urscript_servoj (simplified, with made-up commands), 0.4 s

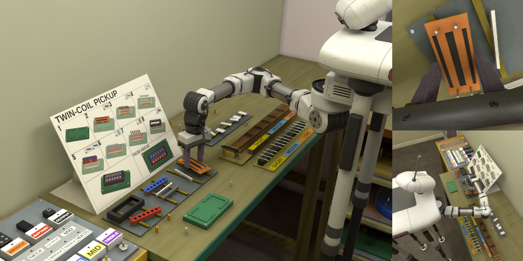R joints 29 90 -86 118 -89 93 -77, 617 213 43, 0 0 -100, 25 97 0, 49. Torso joints 662. Base. Camera -175 1440 910, 48 -75 -45, -83 -55 3
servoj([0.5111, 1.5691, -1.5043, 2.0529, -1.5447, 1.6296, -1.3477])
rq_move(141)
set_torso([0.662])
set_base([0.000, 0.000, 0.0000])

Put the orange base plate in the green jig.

servoj([0.4173, 1.6217, -1.4341, 2.0729, -1.4564, 1.6668, -0.9160])
rq_move(159)
set_torso([0.660])
